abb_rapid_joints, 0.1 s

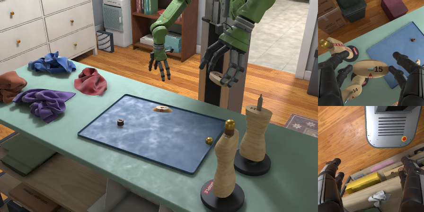R joints -8 -66 67 51 164 60 82, 179 -182 712, 0 0 -100, 0 100 0, 126, tips 18 -74 147, 18 74 147, -18 74 147, -18 -74 147. L joints 61 17 56 43 72 -126 79, 454 638 1126, 50 -3 -86, -6 -100 0, 95, tips 18 55 147, 18 -55 147, -18 -51 148, -18 50 147. Torso joints 830. Base. Camera 1110 1413 1627, -43 -74 -52, -86 51 -1
T_ROB_R: MoveAbsJ [-8.2,-66.4,66.9,51.0,163.8,60.3,82.0], vmax, fine, tool0;
T_ROB_R: g_MoveTo 126.1;
T_ROB_R: Set_thumb [18.4,-73.9,146.7];
T_ROB_R: Set_index [18.4,73.7,146.7];
T_ROB_R: Set_middle [-18.4,73.7,146.7];
T_ROB_R: Set_ring [-18.4,-73.7,146.7];
T_ROB_L: MoveAbsJ [61.1,17.2,56.2,42.8,72.0,-125.7,79.1], vmax, fine, tool0;
T_ROB_L: g_MoveTo 94.7;
T_ROB_L: Set_thumb [18.4,55.2,146.9];
T_ROB_L: Set_index [18.4,-55.5,146.9];
T_ROB_L: Set_middle [-18.4,-50.7,147.6];
T_ROB_L: Set_ring [-18.4,50.4,147.1];
Set_torso [829.8];
Set_base [0.0,0.0,0.0];

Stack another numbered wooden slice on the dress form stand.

T_ROB_R: MoveAbsJ [-8.2,-66.6,67.4,50.6,163.9,60.1,82.1], vmax, fine, tool0;
T_ROB_R: Set_thumb [18.4,-73.8,146.7];
T_ROB_R: Set_ring [-18.4,-73.6,146.7];
T_ROB_L: MoveAbsJ [64.6,16.1,56.4,44.3,68.6,-123.5,82.1], vmax, fine, tool0;
T_ROB_L: g_MoveTo 94.9;
T_ROB_L: Set_thumb [18.4,55.3,146.9];
T_ROB_L: Set_index [18.4,-55.8,146.9];
T_ROB_L: Set_middle [-18.4,-40.2,147.6];
T_ROB_L: Set_ring [-18.4,39.9,147.0];
Set_base [0.0,0.1,0.0];
